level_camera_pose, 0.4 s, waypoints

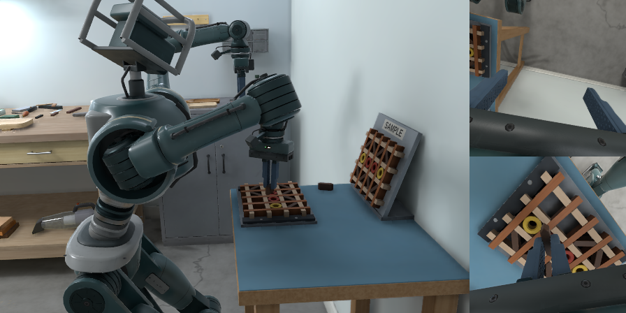R 84 406 1062, -4 100 -4, -89 -2 46, 11. L 16 211 1430, 0 100 0, -4 0 100, 110. Base. Camera 491, -1 29 96, 100 3 0
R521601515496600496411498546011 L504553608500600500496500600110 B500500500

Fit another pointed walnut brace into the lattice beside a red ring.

R513605520495600495426500567000
